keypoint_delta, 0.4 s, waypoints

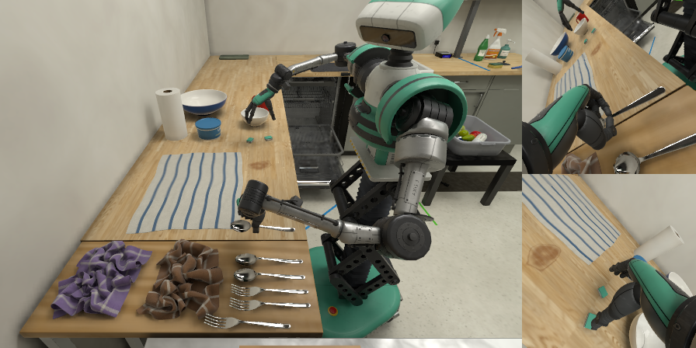R -4 517 1178, 1 100 0, -97 1 -25, 96, tips 15 -12 123, 21 106 124, 4 106 125, -13 107 122, -28 104 102. L -22 589 577, -7 100 0, 2 0 -100, 0, tips 18 -36 107, 19 -51 108, 7 -45 65, -10 -42 58, -22 -41 52. Base. Camera 1557, -1 57 82, 100 1 0

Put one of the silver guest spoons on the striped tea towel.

R500500500 L450495575511499495492499489t501496498i501504498m500500500r500501500l501501501
